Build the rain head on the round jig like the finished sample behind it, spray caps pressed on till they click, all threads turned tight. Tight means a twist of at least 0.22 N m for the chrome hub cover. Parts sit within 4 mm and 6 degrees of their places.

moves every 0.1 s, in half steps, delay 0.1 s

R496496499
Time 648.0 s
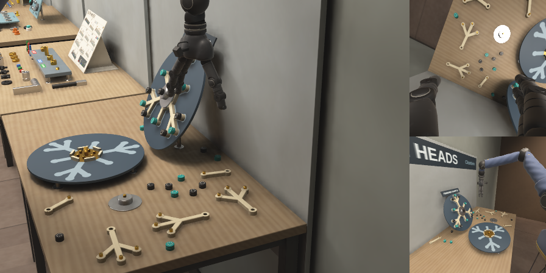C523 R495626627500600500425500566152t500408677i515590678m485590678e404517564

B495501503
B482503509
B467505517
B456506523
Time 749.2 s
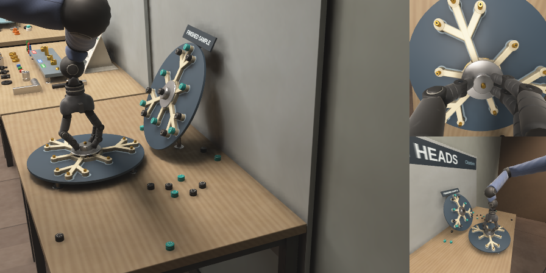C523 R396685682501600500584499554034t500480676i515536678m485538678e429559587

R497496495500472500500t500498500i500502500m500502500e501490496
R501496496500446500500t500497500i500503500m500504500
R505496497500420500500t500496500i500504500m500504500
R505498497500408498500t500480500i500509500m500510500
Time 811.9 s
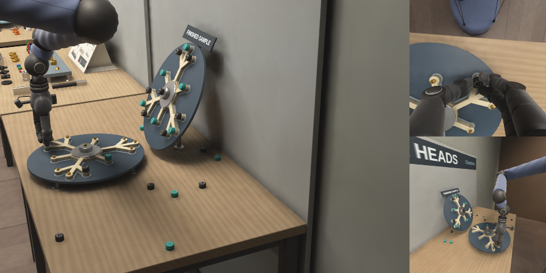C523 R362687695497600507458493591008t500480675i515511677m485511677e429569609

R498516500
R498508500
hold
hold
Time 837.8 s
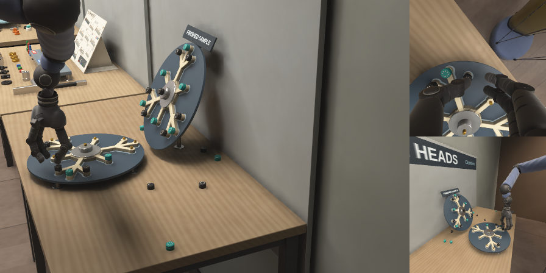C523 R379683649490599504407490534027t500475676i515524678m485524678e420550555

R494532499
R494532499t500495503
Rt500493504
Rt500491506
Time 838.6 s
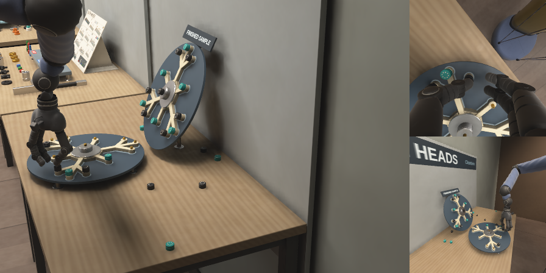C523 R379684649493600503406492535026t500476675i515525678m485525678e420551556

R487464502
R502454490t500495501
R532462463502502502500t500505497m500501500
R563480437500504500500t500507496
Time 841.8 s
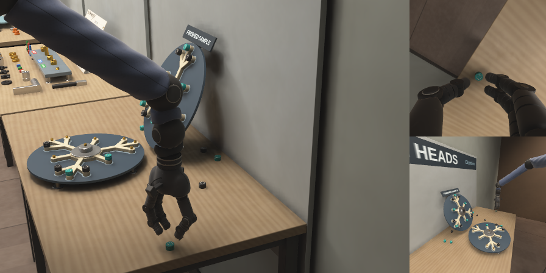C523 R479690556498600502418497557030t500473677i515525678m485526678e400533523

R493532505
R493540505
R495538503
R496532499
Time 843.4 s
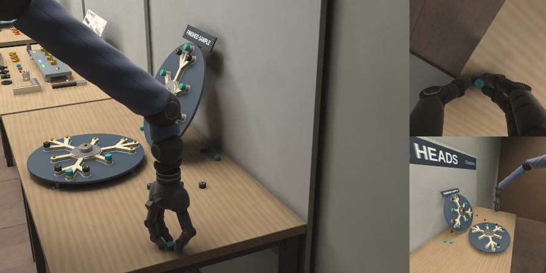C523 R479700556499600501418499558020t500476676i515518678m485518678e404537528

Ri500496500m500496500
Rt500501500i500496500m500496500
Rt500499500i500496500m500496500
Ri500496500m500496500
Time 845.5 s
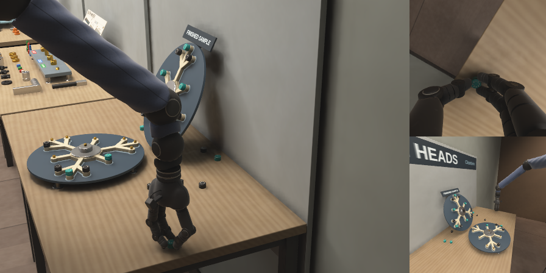C523 R477694559498600502418497558008t500477674i515508677m485507677e401534524

R426448575e481492474
R416470588e487504483
R412482597502500502500
R410486597
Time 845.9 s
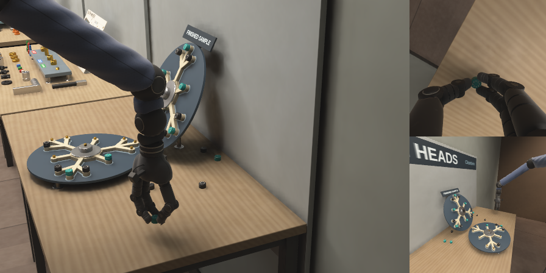C523 R463686574498600502418497558008t500477674i515508677m485507677e397532519

R410486595
R410484595502500502500
R413482593
R410482595e517516518
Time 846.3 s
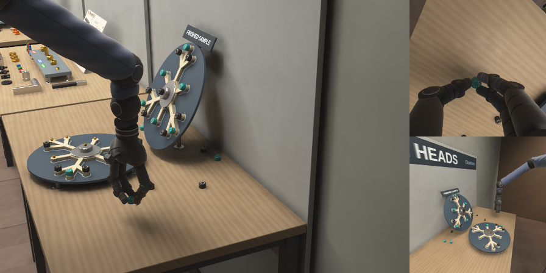C523 R443683597497600503418496558008t500477674i515508677m485507677e398532520

R413482593502500502500
R412482595
R411484591501500504500
R410484595
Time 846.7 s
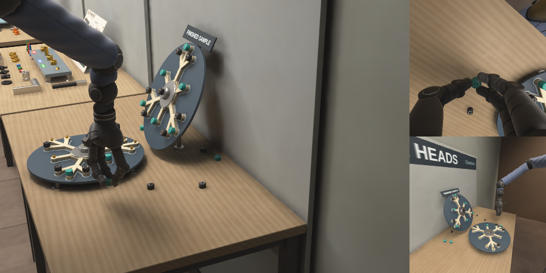C523 R425680617497600503418495558008t500477674i515508677m485507677e403535526

R413484593
R412482595
R410482595
R410482595
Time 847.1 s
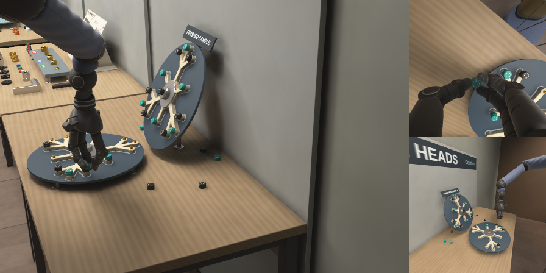C523 R409677634496600503419495558008t500477674i515508677m485507677e411541538

R411484593e547526582
R413484591502500502500
R407480600502500502500
R411484593
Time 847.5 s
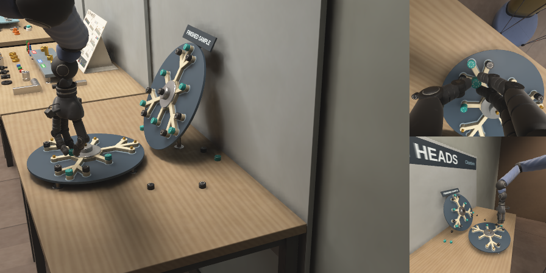C523 R389673657495600504419494558008t500477674i515508677m485507677e422547559

R424492579
R439500564
R460512539
R478520520502500502500
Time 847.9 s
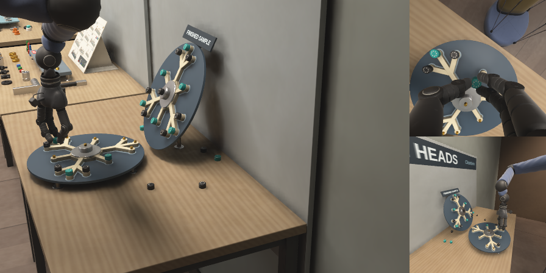C523 R377673671495600504419494558008t500477674i515508677m485507677e428554578

R491514506
hold
R496498499
hold
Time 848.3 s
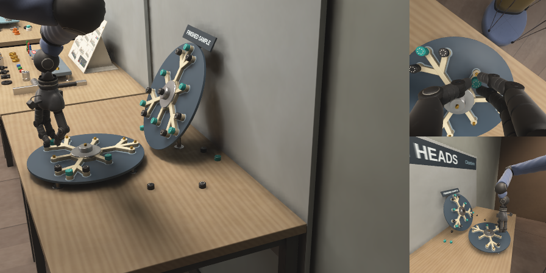C523 R375676672494600504419493558008t500477674i515508677m485507677e428555579

hold
R494514499e500498502
R492530498e499506506
R492536500
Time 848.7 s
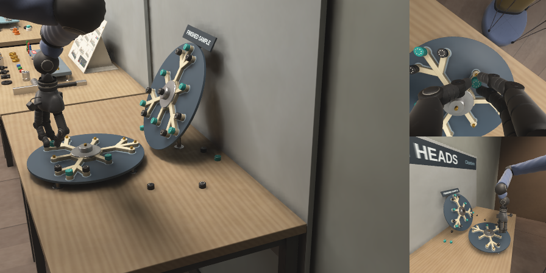C523 R375679672494600504419493558008t500477674i515508677m485507677e428556581

R494534501
R496530499
R496524497500500498500
R496520497
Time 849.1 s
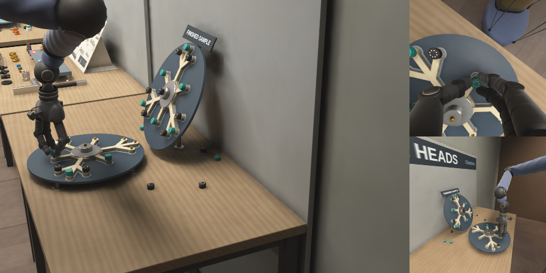C523 R374686672494600504419493558008t500477674i515508677m485507677e428559582

R498516500
hold
R498506500
hold
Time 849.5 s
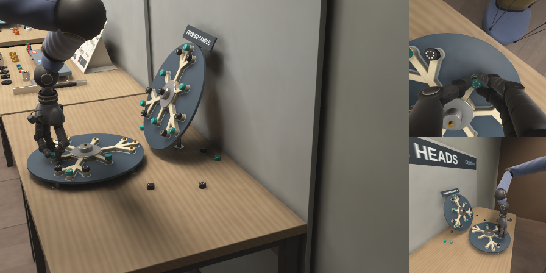C523 R374688672495600504419493558008t500477674i515508677m485507676e428560582

hold
R498502500t500519493i500484492m500486493
R496500499t500507498i500494498m500495498
Rt500499500i500501500m500501500
Rt500498500i500502500m500502500
R498500500t500497500i500503500m500503500
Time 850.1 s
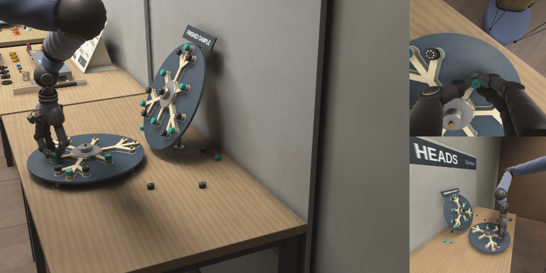C523 R374688672495600504419493558011t500475675i515509677m485509677e428560582

Rt500496500i500504500m500504500
R496496499t500492501i500515500m500516501
R496490499i500516500m500516501
R496472499t500498501i500511501m500512501
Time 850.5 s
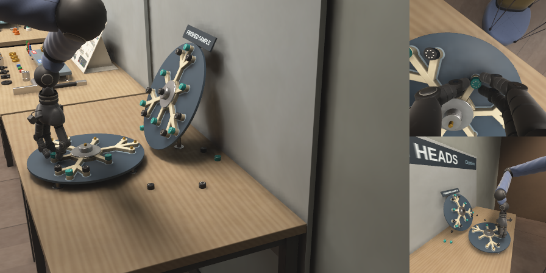C523 R374688672495600504419493558026t500469675i515518677m485518677e428560582

R494458501t500502501
R481466513501500504500t500505501
R467486522503500507500t500505500
R474510517503500505500t500504500
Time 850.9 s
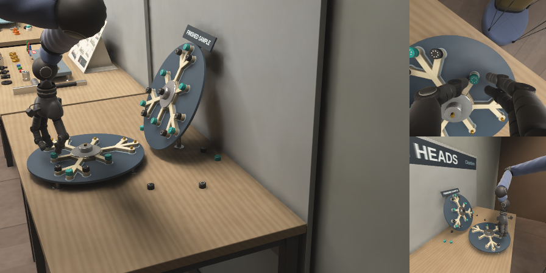C523 R371682674492600506419490558032t500471676i515526678m485526678e428559583

R489524506t500502500
R498530500
R496536499t500498502
R494534501e497510495
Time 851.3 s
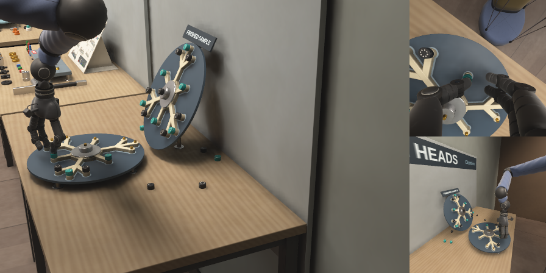C523 R371684675494600505419492558026t500478673i515526678m485526678e428560584

R491532502t500494505e498506489
Rt500492506
Rt500491507
R489528504t500490507
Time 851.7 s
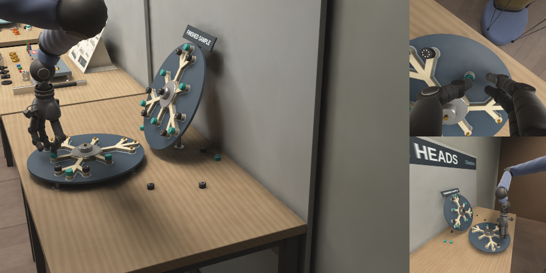C523 R371684675495600505419493558025t500478673i515526678m485526678e428560586

R484508507t500489508
R482486509t500488507
R487468506t500489505
R503456496
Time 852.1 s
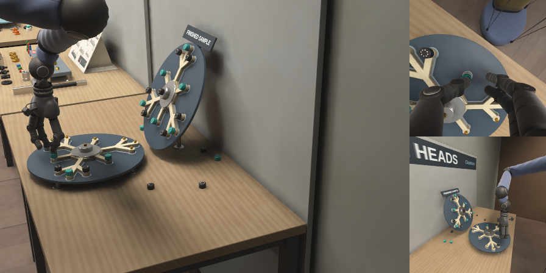C523 R369682676493600505419491558034t500469680i515526678m485526678e429559586

R541462479t500503498
R576482464500500500500t500507496
R602500455e481462411
R609506454498500498500
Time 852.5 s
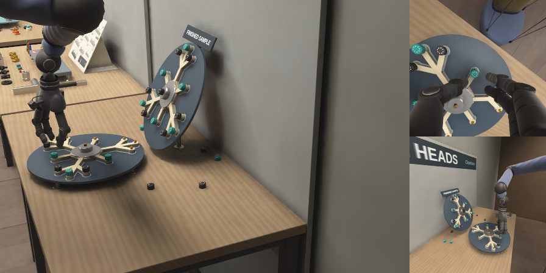C523 R380676671492600506419490558032t500471678i515526678m485526678e426552571

R613508455
R610508456499500496500
R610506456499500496500
R608506456499500496500
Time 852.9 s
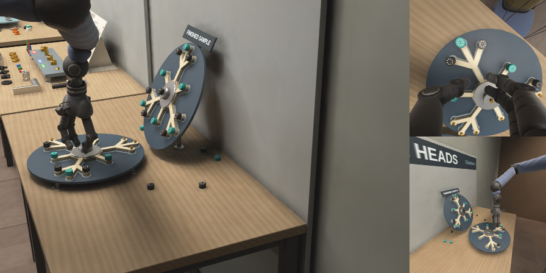C523 R408679660493600505419492557030t500473677i515526678m485526678e421548558

R609508454499500496500
R611508452499500496500
R611506452497500495500
R609506454
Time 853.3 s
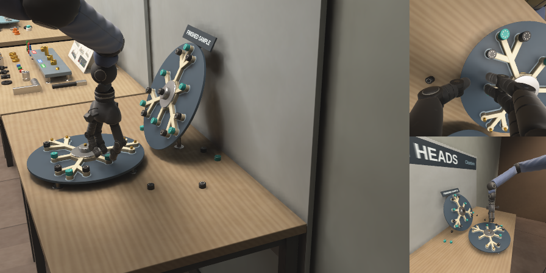C523 R429681651495600504418493557030t500473677i515526678m485526678e419545552

R606508457499500496500e499494496
R602510459499500496500e502494502
R584514465499500496500
R558522473499500496500
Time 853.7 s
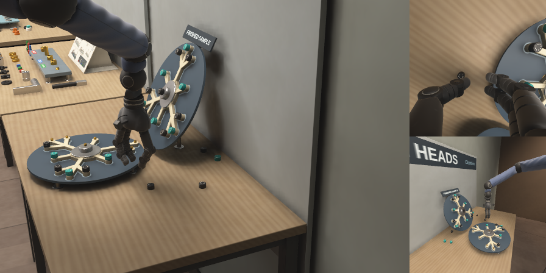C523 R453684641496600503418495557030t500473677i515526678m485526678e418544551

R531526486
R513526494
R502516500
hold
